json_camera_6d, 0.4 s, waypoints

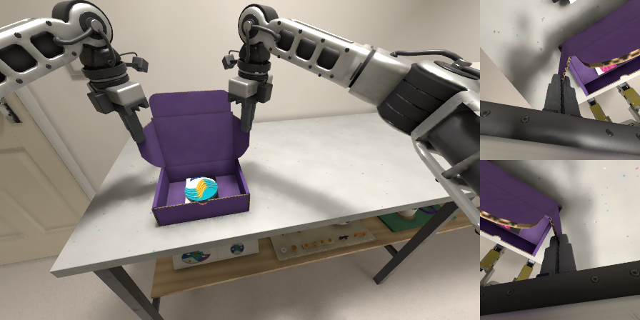R 17 -87 470, -9 77 63, 58 -48 67, 2. L -238 -56 427, 5 76 65, 85 31 -43, 2. Base. Head -11 36. Camera 388, 0 -81 -58
{"right": {"position": [0.017, -0.087, 0.470], "rotation": [-0.813, -0.420, 0.403, 0.575, -0.476, 0.665], "gripper": 0.002}, "left": {"position": [-0.238, -0.056, 0.427], "rotation": [0.527, -0.576, 0.625, 0.848, 0.311, -0.429], "gripper": 0.002}, "base": [0.000, 0.000, 0.000], "head": [-0.201, 0.620]}

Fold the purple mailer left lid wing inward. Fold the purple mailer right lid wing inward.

{"right": {"position": [0.006, -0.081, 0.462], "rotation": [-0.607, -0.545, 0.578, 0.792, -0.354, 0.497], "gripper": 0.000}, "left": {"position": [-0.225, -0.054, 0.423], "rotation": [0.245, -0.648, 0.721, 0.969, 0.142, -0.202], "gripper": 0.000}, "base": [0.000, 0.000, 0.000], "head": [-0.199, 0.620]}
